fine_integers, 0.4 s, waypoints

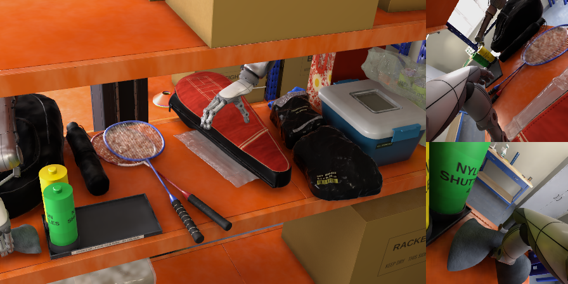R 654 -790 28, 5 -1 -100, 98 -21 5, 11, tips 15 28 135, 26 54 136, 7 55 137, -11 51 131. L 674 -67 177, 15 -13 -98, 16 98 -10, 104, tips 7 25 126, 25 -128 125, 6 -129 125, -11 -129 121. Base. Camera 1754 -1043 1064, -63 54 -55, 62 78 5
65444,-78966,2831,24100,19524,525,1077,1477,2793,13487,2583,5431,13580,733,5549,13722,-1071,5149,13093,67438,-6697,17696,2314,29633,-1771,10370,702,2475,12593,2495,-12826,12461,619,-12868,12505,-1141,-12880,12102,0,0,0

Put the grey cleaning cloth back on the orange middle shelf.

65439,-78884,2834,24113,19539,523,5200,1184,933,13385,2657,8751,13643,682,8673,13650,-1093,9033,13230,67453,-6705,17683,2314,29636,-1773,10370,636,2634,12503,2515,-12790,12492,615,-12885,12501,-1138,-12896,12095,2,5,-3
